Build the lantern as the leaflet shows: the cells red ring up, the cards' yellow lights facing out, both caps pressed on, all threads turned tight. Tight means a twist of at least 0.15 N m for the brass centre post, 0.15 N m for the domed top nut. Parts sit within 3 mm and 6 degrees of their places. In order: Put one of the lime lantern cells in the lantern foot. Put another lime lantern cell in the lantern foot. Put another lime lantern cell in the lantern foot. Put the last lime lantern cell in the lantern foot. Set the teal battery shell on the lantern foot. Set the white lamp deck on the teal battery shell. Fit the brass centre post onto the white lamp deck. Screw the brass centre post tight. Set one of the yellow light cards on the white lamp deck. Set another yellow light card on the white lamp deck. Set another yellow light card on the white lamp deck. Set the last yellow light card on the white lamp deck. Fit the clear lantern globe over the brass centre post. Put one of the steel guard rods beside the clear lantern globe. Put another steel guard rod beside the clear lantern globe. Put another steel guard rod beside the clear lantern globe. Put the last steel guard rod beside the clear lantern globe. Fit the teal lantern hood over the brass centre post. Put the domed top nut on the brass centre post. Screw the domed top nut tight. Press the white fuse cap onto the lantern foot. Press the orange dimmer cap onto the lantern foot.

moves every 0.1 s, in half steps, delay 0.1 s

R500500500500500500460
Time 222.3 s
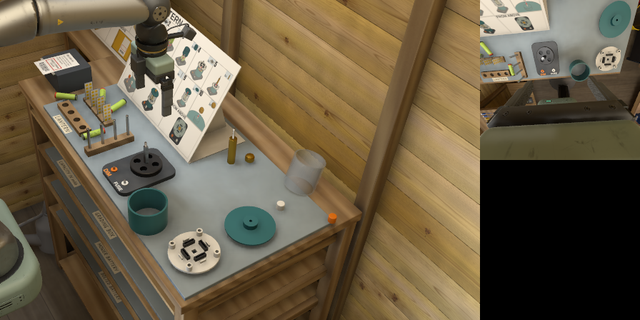C542 R466704525500600500558500419110e392641473

R496500506500504500460
R492500515502510499460
R483500533501518497460
R473500552501530497460
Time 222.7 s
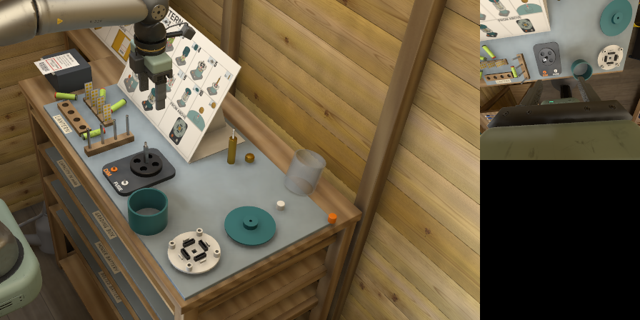C542 R465704528501600501554500416055e392641473

R465500572502542495484
R460500584504550494500
R457500587504552494500
R457500587501552493500
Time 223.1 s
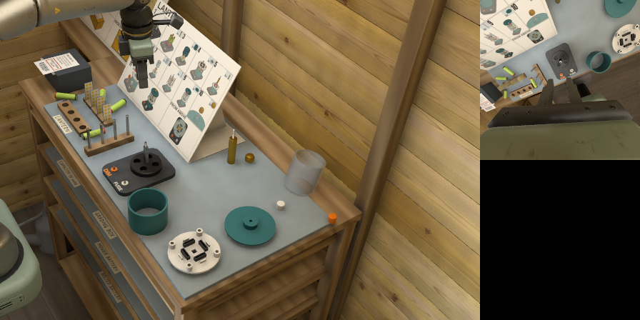C542 R457704544505600501523500403025e392641477

R457500587501552493500
R455500586501554493500
R456500586501554493500
R456500586498554492500
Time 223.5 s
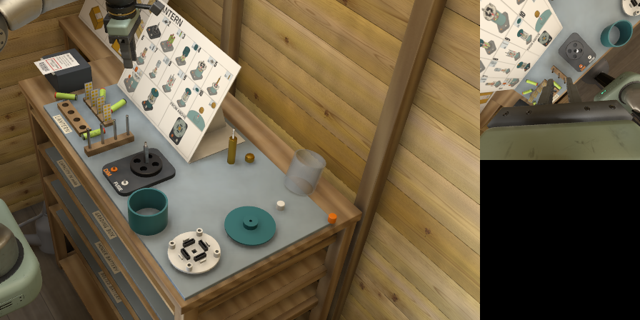C542 R447704564510599498482500402025e394643486

R456508586498552492500
R455520586499552494500
R455542586497554495500
R456566586495554496500
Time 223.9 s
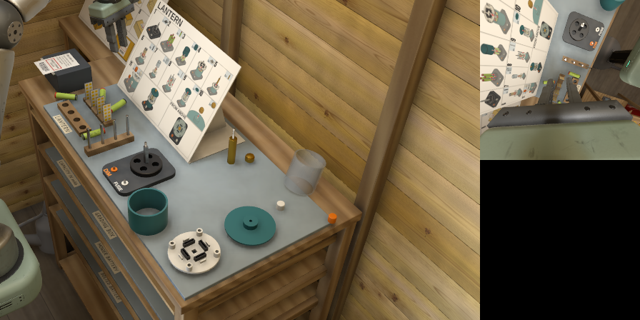C542 R437707583514599491445500417025e395650502

R455588584495552496500
R454602585497552495500
R454608585495554494500
R452610586494552496500
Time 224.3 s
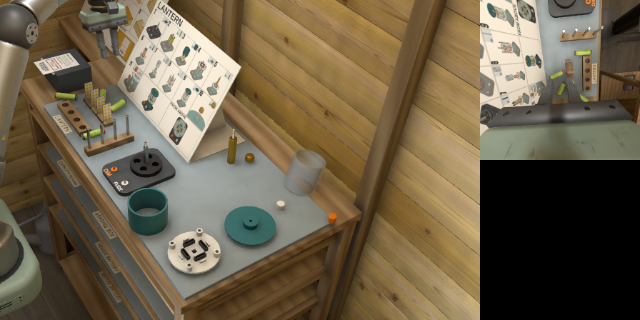C542 R427727602512598482416500446025e395663524

R455610579496548497500
R461610569496544497500
R471602553496534497500
R480592535497522499500
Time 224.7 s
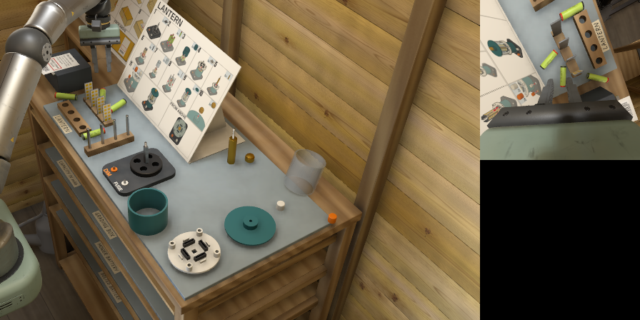C542 R418752619506596474402500479025e394689545

R489566517500510500500
R496542506
R500520500
R500508500
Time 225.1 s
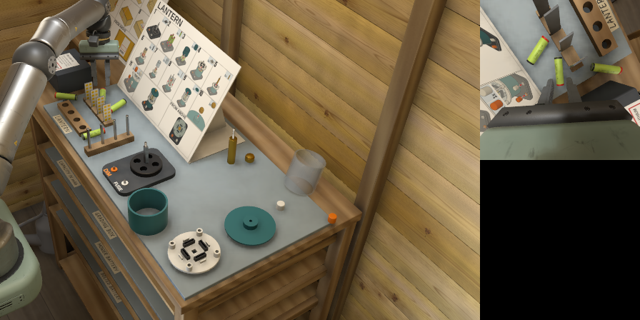C542 R416765622504596473401500486025e394701550

R501502502
hold
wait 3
R503502501500502500500
R503512501
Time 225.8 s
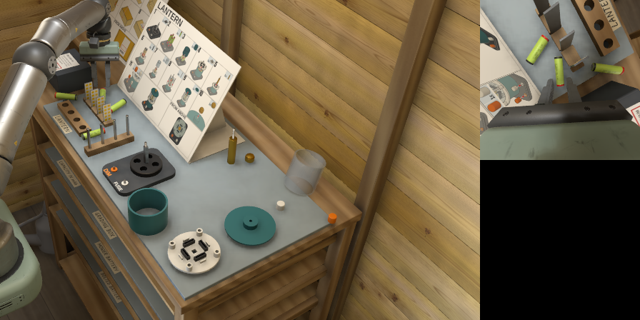C542 R416765623504596473401500486025e394701550

R500526500
R498530501
R500526500
R500516500
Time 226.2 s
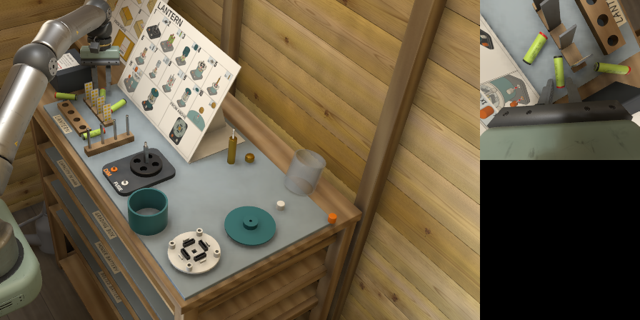C542 R416770623504596473401500487025e394703551

R500506500500500500486
hold
hold
hold
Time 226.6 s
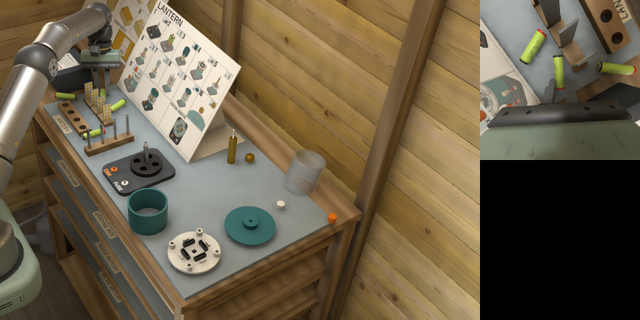C542 R416772623504596473401500487017e394703551

R500500500500500500493
hold
R500496500
R500486500
R500472500
R500446500
R502418499501498502500
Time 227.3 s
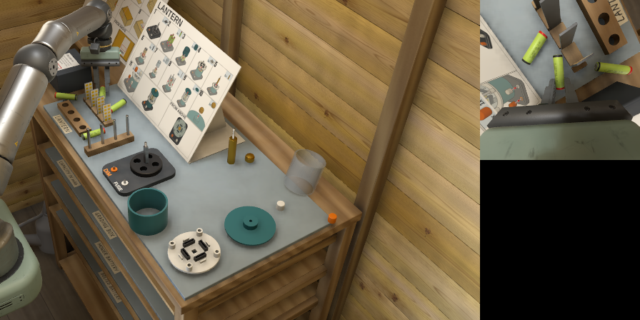C542 R416769623504596473401500487017e394702551

R506396490501496506500
R512388476502492512500
R525394456507484523500
R536408439511478535500
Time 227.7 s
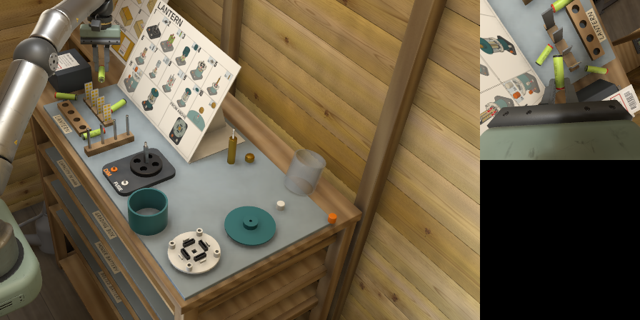C542 R418748620500597474402496483017e396695548

R546434423516472544500
R550462414520468548500
R552478408526468550500
R551490411529468548500
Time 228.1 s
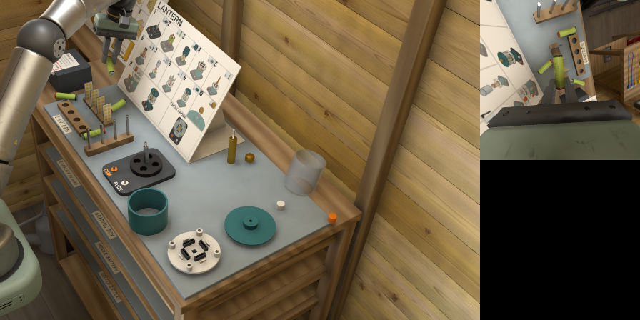C542 R427733604474595484413470461017e408673530

R553496410533468546500
R553496410535470545500
R554494409536470544500
R555492411540472542500
